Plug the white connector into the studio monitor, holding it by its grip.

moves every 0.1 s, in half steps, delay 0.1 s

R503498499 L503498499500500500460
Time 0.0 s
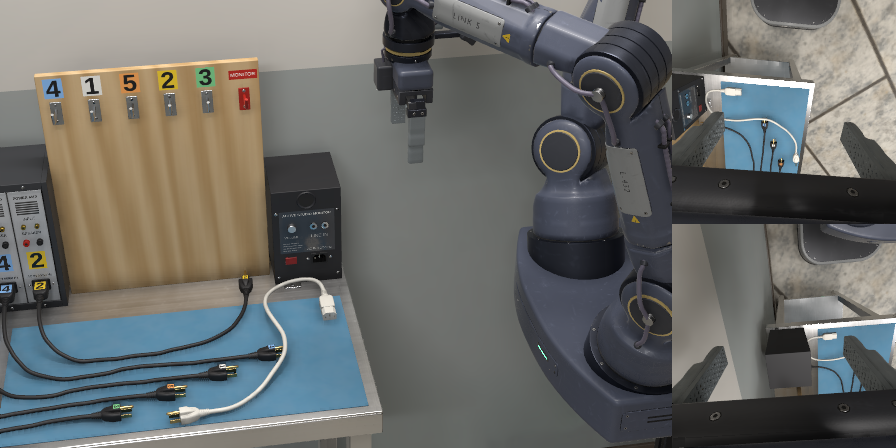C533 R536676681500600500515500401110e610640668 L523691600500600500515500401110e583642550

L499508502500494500460
L494524510501486498460
L483548521502472494460
L472574532503458493460
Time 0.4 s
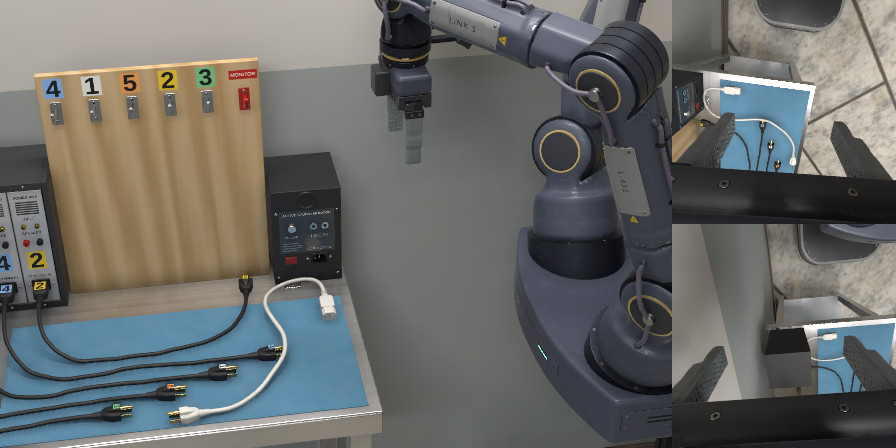C533 R536676681500600500515500401110e610640668 L522694602501600500522500402083e582642551

L464594542504446491468
L462602547506442491500
L459606548508440490500
L459604548509440493500
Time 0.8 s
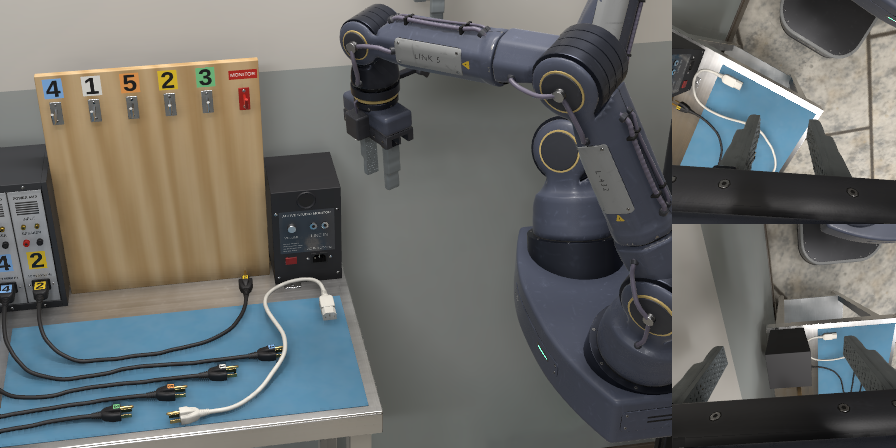C533 R536676681500600500515500401110e610640668 L514715611508600505558500419044e573646560

L457602548509438493500
L459606550511436494500
L457606550512438496500
L457602548512440498500
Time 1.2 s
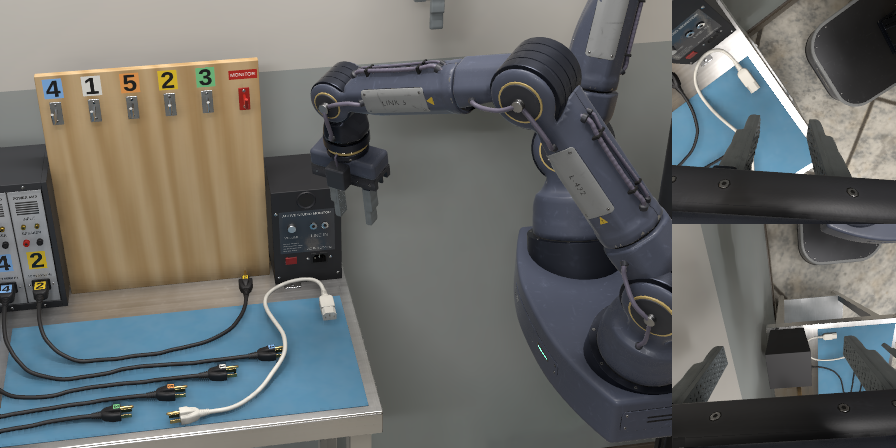C533 R536676681500600500515500401110e610640668 L505738622509598515588499453044e562654569

L457604548512440498500
L460606547511444500500
L469602541510450502500
L478594534510458502500
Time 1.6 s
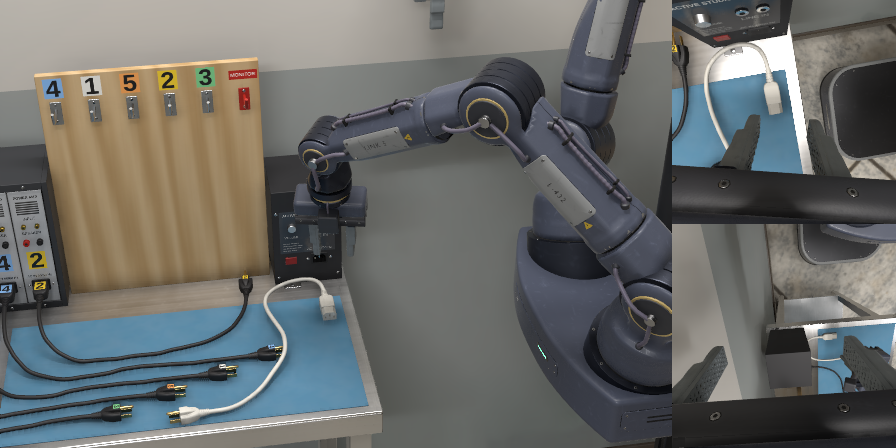C533 R536676681500600500515500401110e610640668 L496761632502597525600499493044e553665578

L488578525508468501500
L493554517506480502500
L498530510503490503500
L501512503
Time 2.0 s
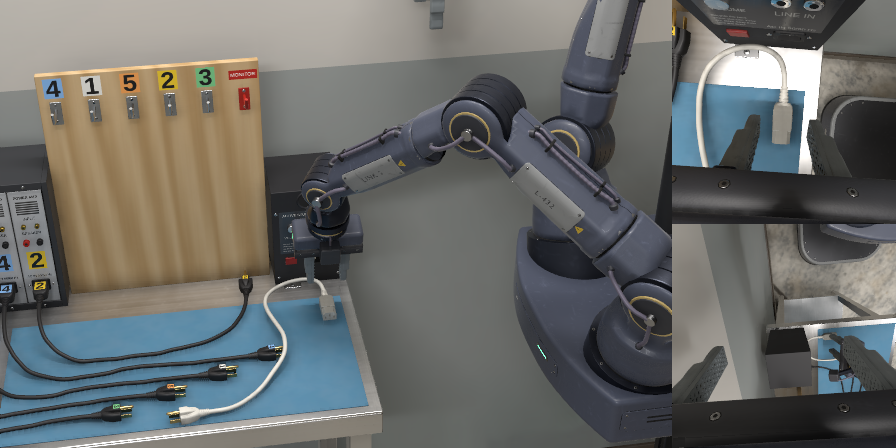C533 R536676681500600500515500401110e610640668 L493776637496596529599499514044e549674585

hold
hold
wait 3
L505496498
hold
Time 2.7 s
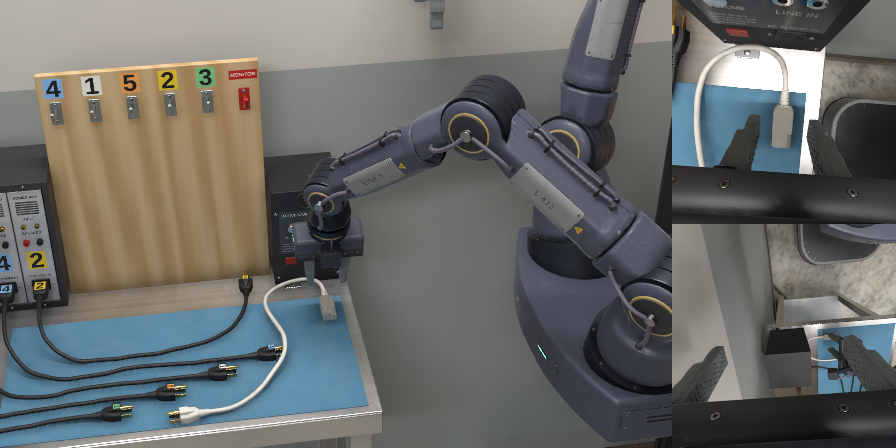C533 R536676681500600500515500401110e610640668 L493777637496596529599500515044e549674585

L503496499
hold
hold
L501514498
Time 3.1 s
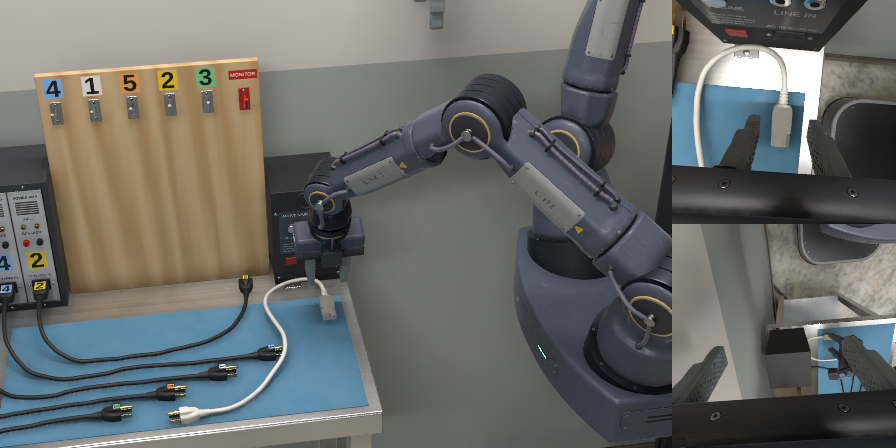C533 R536676681500600500515500401110e610640668 L494776637496596529599500515044e549674585

L500530500
L500544500
L500550500
L503546499
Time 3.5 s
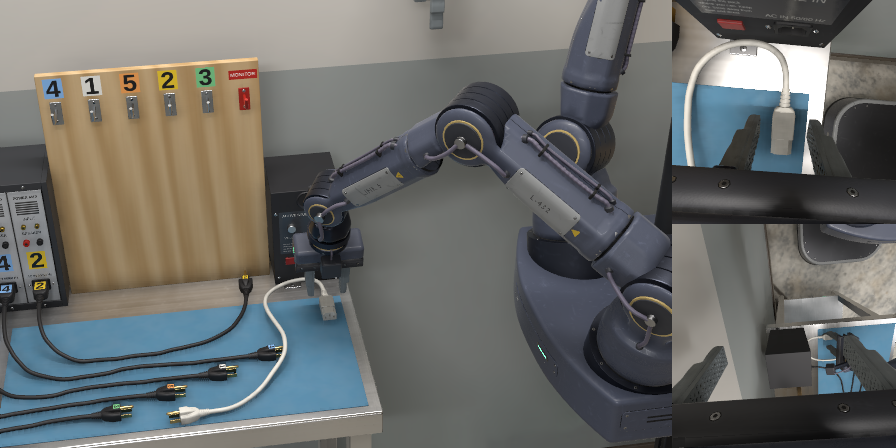C533 R536676681500600500515500401110e610640668 L493784637496596529599500515044e547677586

L503534499502498501460
L503518499502500501460
L501504498500500500460
hold
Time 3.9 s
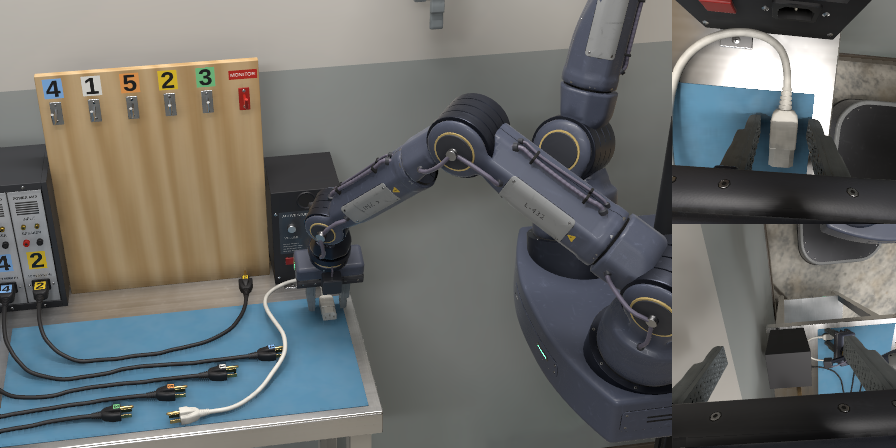C533 R536676681500600500515500401110e610640668 L493790637495595530599500515036e544682587

L503498499500500500472
hold
hold
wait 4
L506490481500514500500
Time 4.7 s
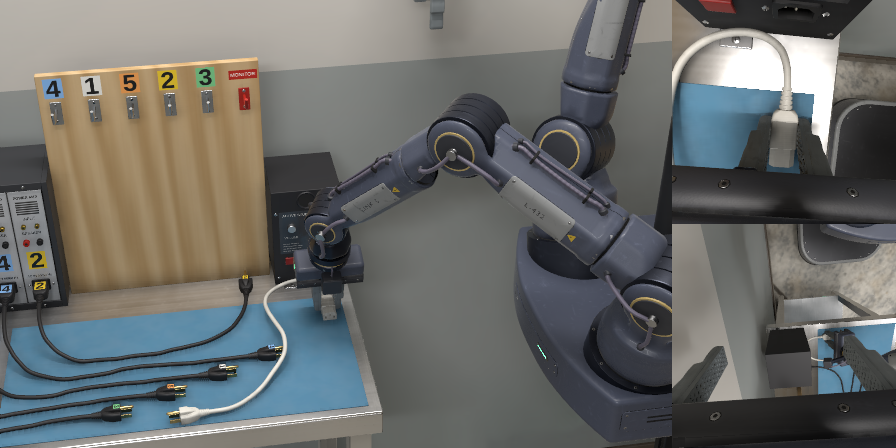C533 R536676681500600500515500401110e610640668 L493790637496595529599500515023e544682587

L507484460500530500500
L511488435500550500500
L515496420500564500500
L513506428500556500500
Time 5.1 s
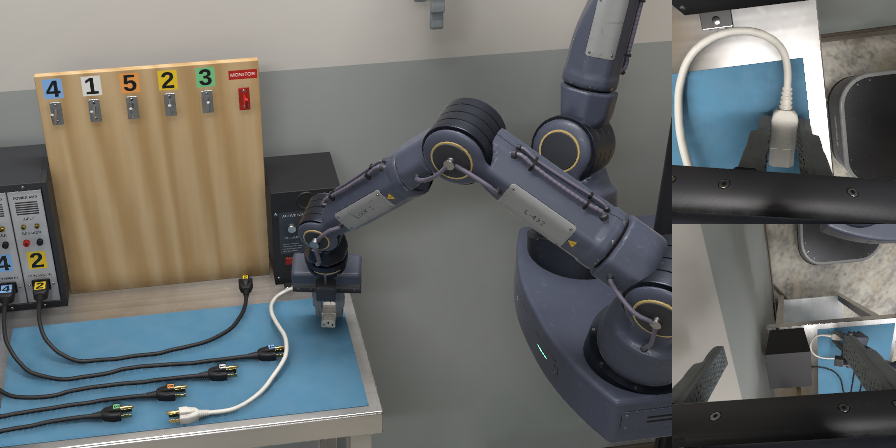C533 R536676681500600500515500401110e610640668 L495788627504596529599500487023e542680579

L510512452500538500510
L505510476500520500508
L503502493
hold
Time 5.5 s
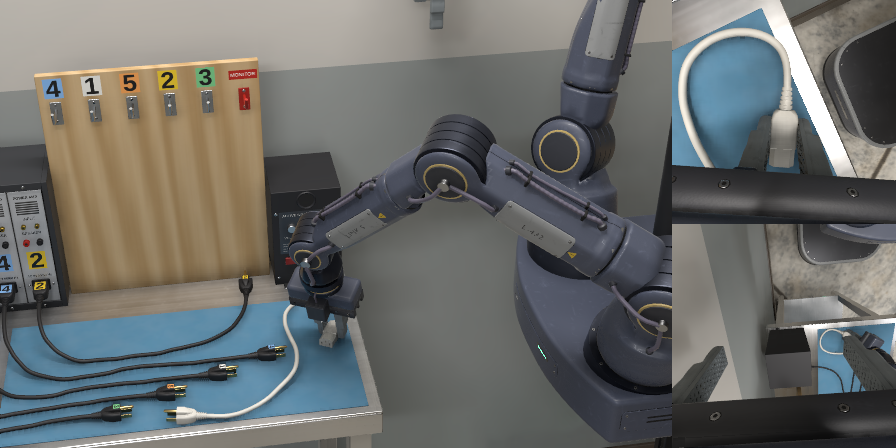C533 R536676681500600500515500401110e610640668 L496790619511595528593500464023e538681570

hold
hold
L503498499497500501500
L503500499490500504500
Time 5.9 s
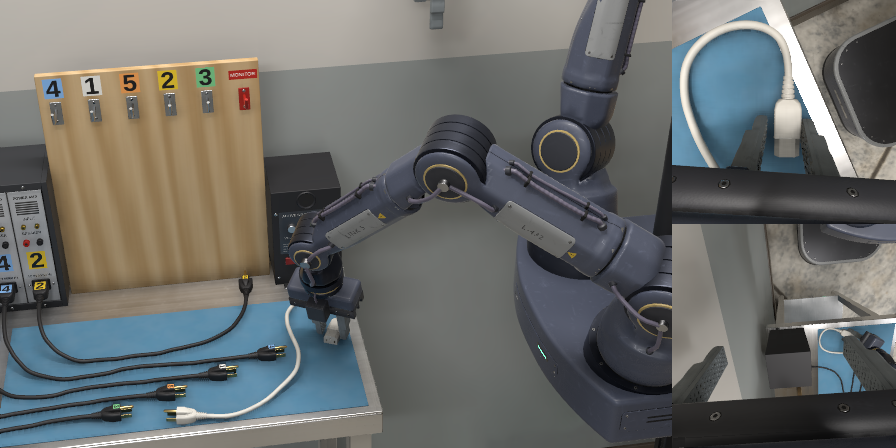C533 R536676681500600500515500401110e610640668 L496790619511596528593500464031e538681570

L503500499475500509500
L502500501455500517500
L504498501439500523500
L504498501431500527500
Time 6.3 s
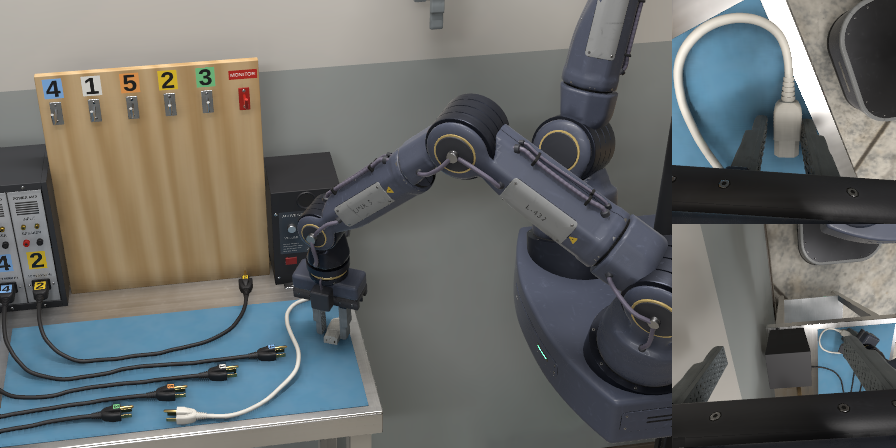C533 R536676681500600500515500401110e610640668 L496791619502600504593499464031e543680582

L502496501433500527500
L500494500446500522500
L500494500464500516500
L501496498482500508500
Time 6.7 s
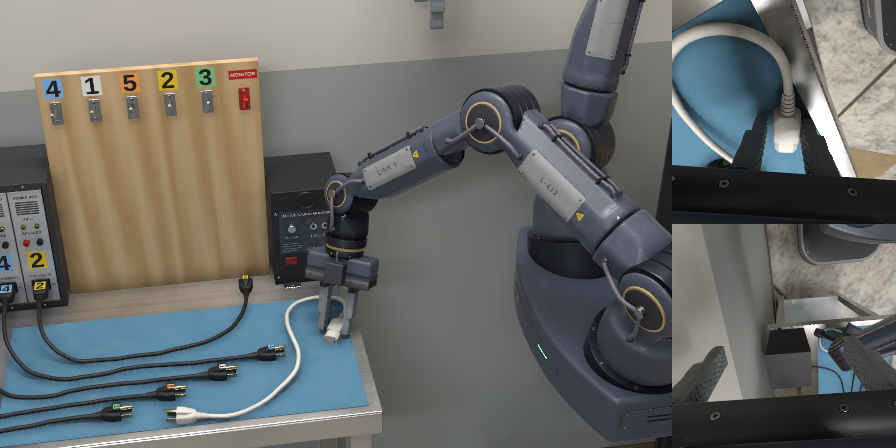C533 R536676681500600500515500401110e610640668 L496790619485591462593500464031e558687609

hold
hold
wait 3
L503500499
L503502499
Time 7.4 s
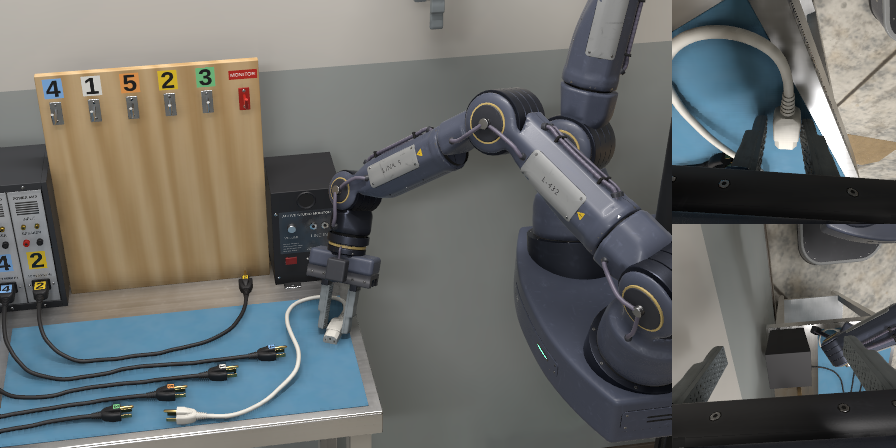C533 R536676681500600500515500401110e610640668 L496790619483589458593500464031e560690613

hold
hold
hold
L506498502500494500500
L510496508500490500469
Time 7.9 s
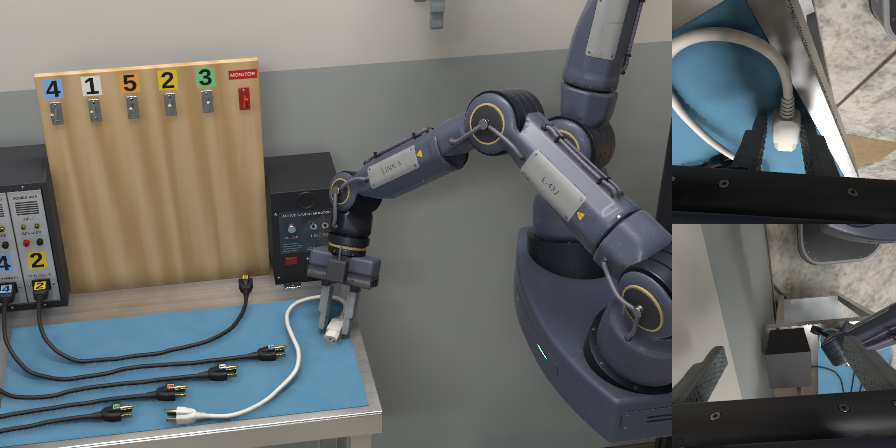C533 R536676681500600500515500401110e610640668 L496790619483589458593500464031e560690613

L508498507500492500500
L506498502
hold
hold
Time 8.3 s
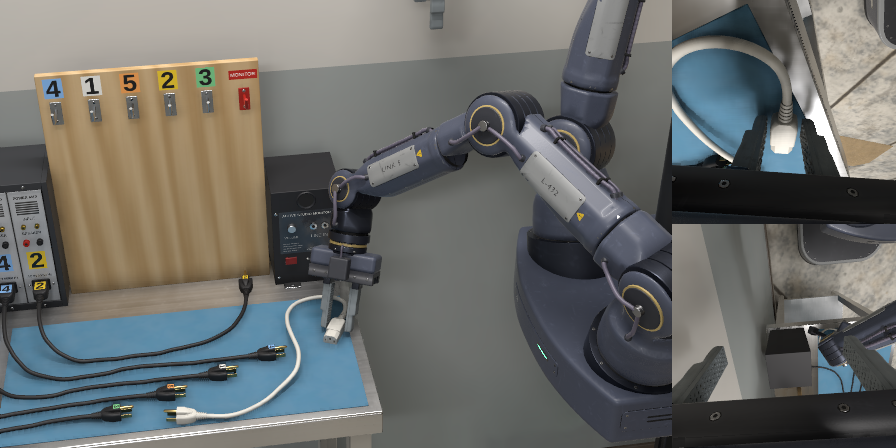C533 R536676681500600500515500401110e610640668 L498790621486589457595500468030e560691614

hold
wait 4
L500496500
hold
L501498498
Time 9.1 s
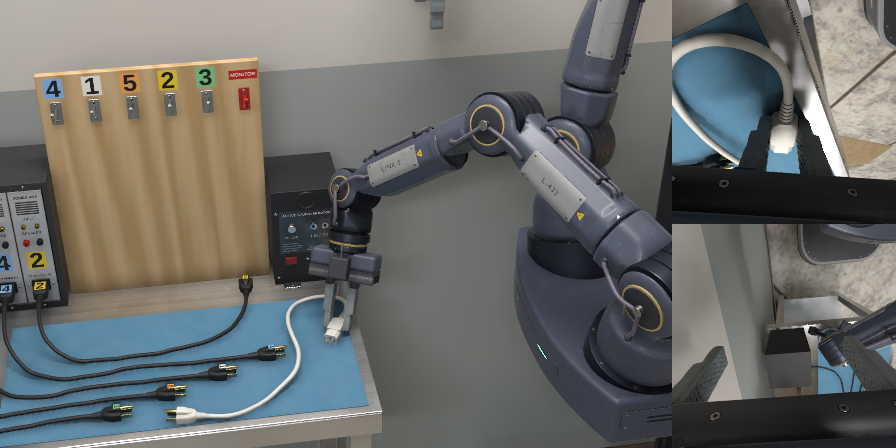C533 R536676681500600500515500401110e610640668 L497790621486589457595500468023e560691614

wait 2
L499494502500514500500
L496488505500530500500
L494480510500552500500
L490476515500570500500e517450483
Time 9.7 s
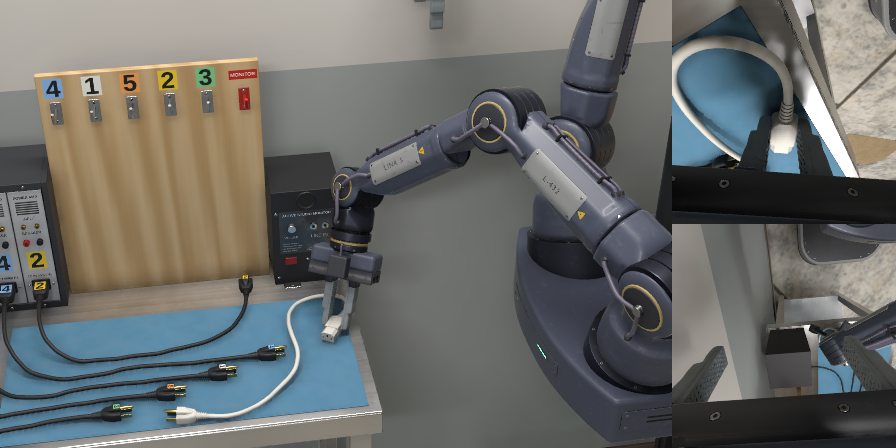C533 R536676681500600500515500401110e610640668 L497789621481589459591500459023e561689613

L490476520500578500500e514446475
L490480520502580501500
L490482520502582501500
L492486520500582500500
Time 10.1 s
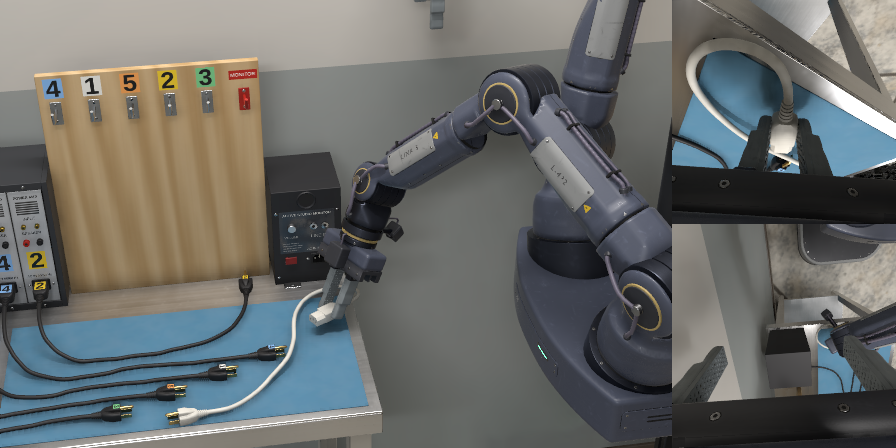C533 R536676681500600500515500401110e610640668 L494785625462589475555500417023e564678609

L494490521500584500500
L496492522500582500500
L496494522502582501500
L497494523502582501500
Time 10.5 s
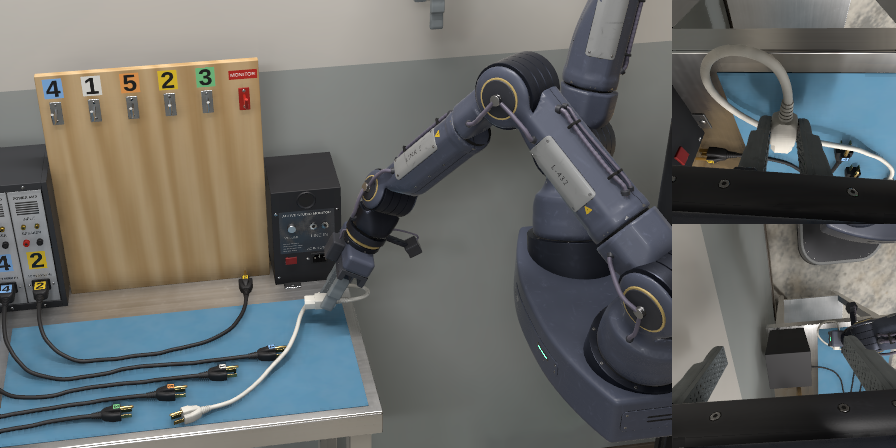C533 R536676681500600500515500401110e610640668 L493783630455589501498500400023e561671599

L501494520500582500500
L501494520500582500500
L501492520500582500500
L502492518500582500500
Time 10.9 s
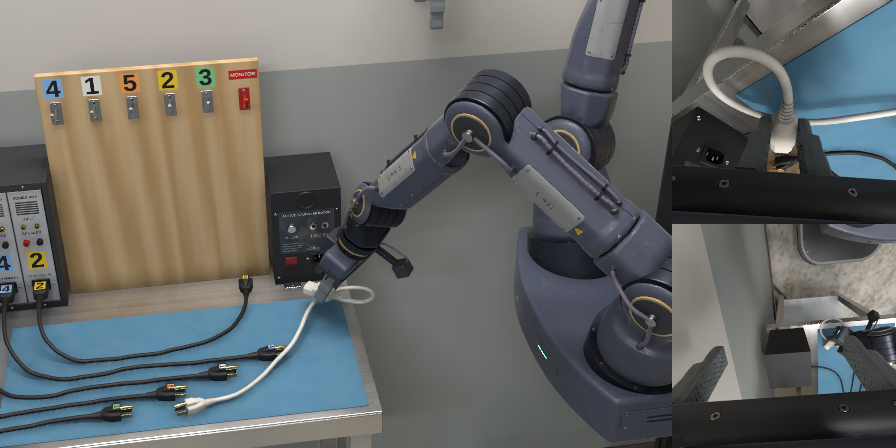C533 R536676681500600500515500401110e610640668 L492782635463589527441500420023e547672578

L504492517500582500500
L503492514503578499500
L504494512503562499500
L503496508502542501500
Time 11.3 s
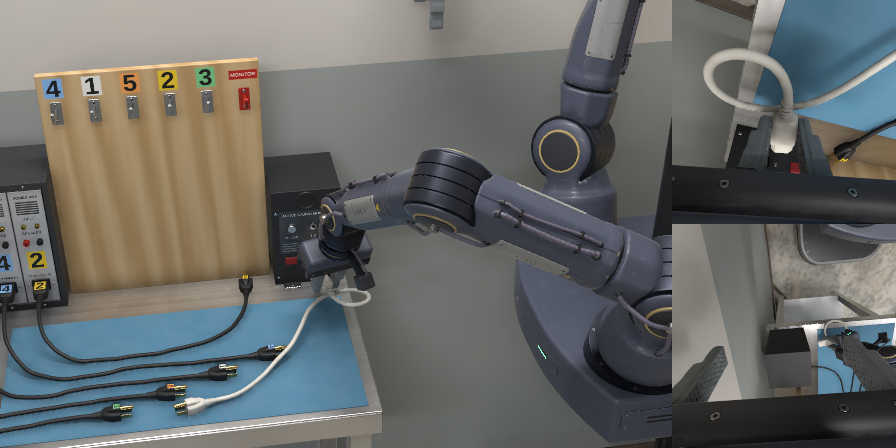C533 R536676681500600500515500401110e610640668 L492780639485589542406500466023e533688554

L505498504500522500500
L504498501
L502498501500502500500
hold
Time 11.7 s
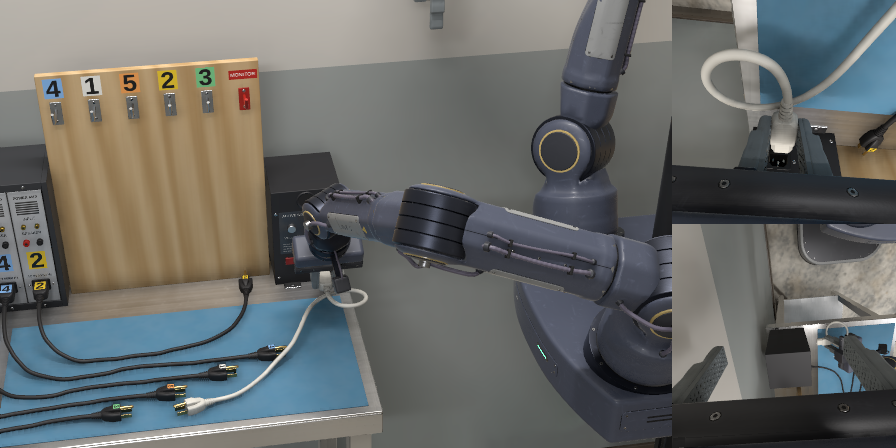C533 R536676681500600500515500401110e610640668 L493780640494589545401501485023e530694551

hold
hold
hold
L504500500
hold
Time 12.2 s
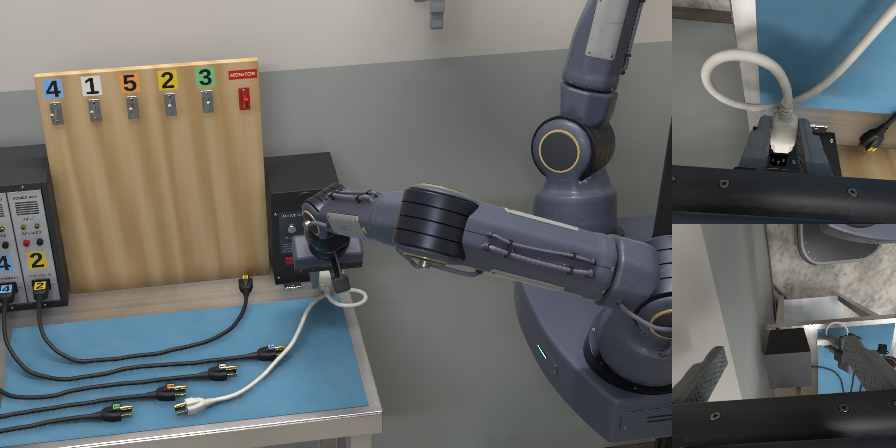C533 R536676681500600500515500401110e610640668 L492780640494589545401500485023e530695551

hold
hold
L500498517
L497498535
L496498542502502501500
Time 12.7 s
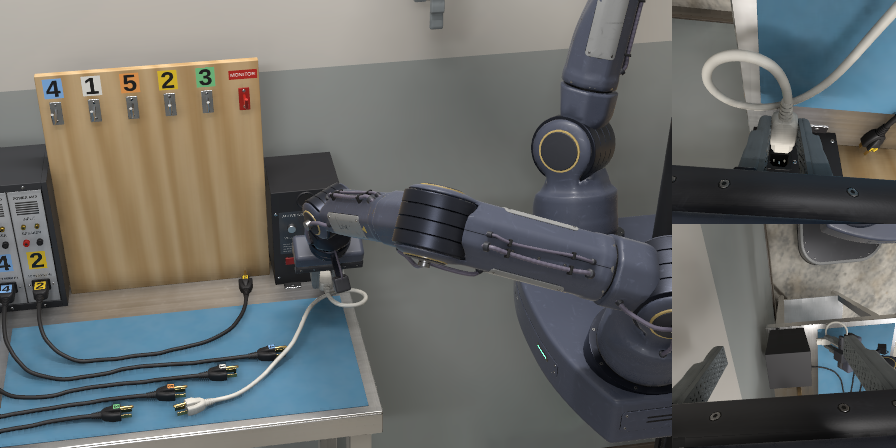C533 R536676681500600500515500401110e610640668 L492780641494589545401500485023e530695552

L497498535
L498498527
L497496523
L499498519
